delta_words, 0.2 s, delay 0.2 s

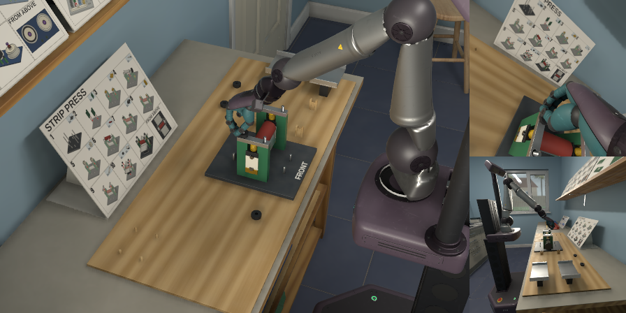R 14 1061 1309, -1 100 0, -88 0 47, 0, tips 26 51 118, 23 55 124, 5 60 126, -10 43 56, -22 42 51. Base. Camera 1237, 0 66 75, 100 0 0

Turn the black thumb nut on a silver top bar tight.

R right 6 down 1 away 3 tipright 1t494493502i500501499m501495496r500499503l501498503 B500500500
